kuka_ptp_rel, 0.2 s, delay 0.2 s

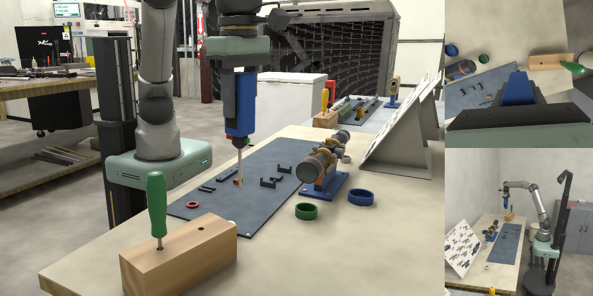R joints 42 25 12 74 -5 81 -16, 501 -311 261, 0 1 -100, -26 -97 -1, 42. Torso joints 470. Base. Camera 785 -859 378, -48 82 -30, 87 50 -2

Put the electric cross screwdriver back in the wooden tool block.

PTP_REL {A1 2.12, A2 2.56, A3 -0.92, A4 -2.67, A5 0.07, A6 -0.07, A7 -2.93}
GRIP(1.5)
